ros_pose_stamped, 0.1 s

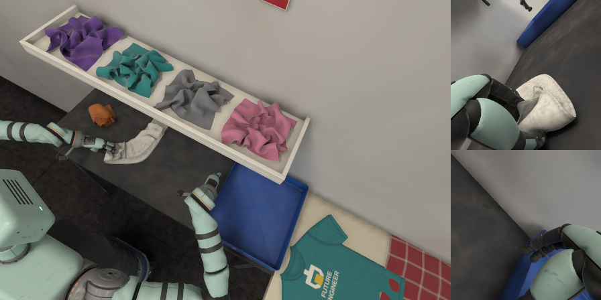R 556 -338 907, 9 0 -100, 100 0 9, 68, tips 12 -1 105, 18 79 105, 3 79 105. L 511 114 819, 19 -29 -94, -51 79 -35, 13, tips 13 -26 105, 18 -52 106, 4 -51 106. Base. Camera 281 -426 1776, 45 11 -89, 45 -89 12
right_pose: {position: {x: 0.5563, y: -0.3375, z: 0.9068}, orientation: {x: 0.708, y: 0.705, z: 0.033, w: 0.030}}
right_gripper: {position: 0.0678}
right_thumb: {thumb_x: 0.0122, thumb_y: -0.0010, thumb_z: 0.1046}
right_index: {index_x: 0.0178, index_y: 0.0793, index_z: 0.1054}
right_middle: {middle_x: 0.0031, middle_y: 0.0793, middle_z: 0.1053}
left_pose: {position: {x: 0.5106, y: 0.1137, z: 0.8194}, orientation: {x: -0.277, y: 0.944, z: -0.170, w: 0.051}}
left_gripper: {position: 0.0129}
left_thumb: {thumb_x: 0.0127, thumb_y: -0.0260, thumb_z: 0.1046}
left_index: {index_x: 0.0178, index_y: -0.0516, index_z: 0.1056}
left_middle: {middle_x: 0.0035, middle_y: -0.0513, middle_z: 0.1056}
base: {forward: 0.0000, left: 0.0000, turn_left: 0.000}

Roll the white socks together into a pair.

right_pose: {position: {x: 0.5561, y: -0.3375, z: 0.9068}, orientation: {x: 0.708, y: 0.705, z: 0.033, w: 0.030}}
right_thumb: {thumb_x: 0.0123, thumb_y: -0.0010, thumb_z: 0.1046}
right_index: {index_x: 0.0178, index_y: 0.0795, index_z: 0.1054}
right_middle: {middle_x: 0.0031, middle_y: 0.0796, middle_z: 0.1053}
left_pose: {position: {x: 0.5110, y: 0.1130, z: 0.8205}, orientation: {x: -0.277, y: 0.945, z: -0.169, w: 0.050}}
left_gripper: {position: 0.0031}
left_thumb: {thumb_x: 0.0127, thumb_y: -0.0310, thumb_z: 0.1046}
left_index: {index_x: 0.0178, index_y: -0.0457, index_z: 0.1056}
left_middle: {middle_x: 0.0035, middle_y: -0.0453, middle_z: 0.1056}
